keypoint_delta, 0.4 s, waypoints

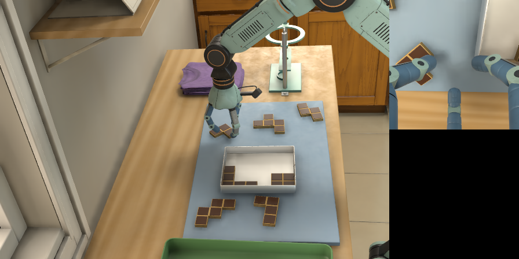R -9 924 1249, 0 100 0, -58 0 -81, 48, tips 0 -32 147, 27 16 147, -27 16 147. Base. Camera 1868, -7 59 80, 99 12 0

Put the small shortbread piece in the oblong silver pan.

R453519568475499507523500495t500500500i500500500m500500500
